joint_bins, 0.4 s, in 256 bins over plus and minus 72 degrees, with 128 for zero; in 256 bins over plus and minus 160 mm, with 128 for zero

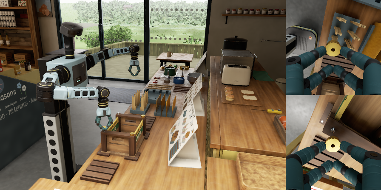R joints 94 74 -103 118 -98 83 -165, 419 -317 977, 4 -8 -100, 87 50 0, 20, tips 19 -19 130, 19 18 131, -19 7 127, -19 -8 127. L joints 103 90 -89 106 -83 101 31, 396 439 1099, 2 -6 -100, 97 24 0, 20, tips 18 18 131, 19 -19 131, -19 -7 128, -19 7 128. Torso joints 753. Base. Camera 949 -1544 1676, -22 91 -35, 97 24 0

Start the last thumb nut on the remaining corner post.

123 128 132 128 127 129 128 13 128 128 128 128 128 128 128 128 128 128 128 128 129 112 118 145 126 115 183 12 128 128 128 128 128 128 128 128 128 128 128 128 130 128 128 128
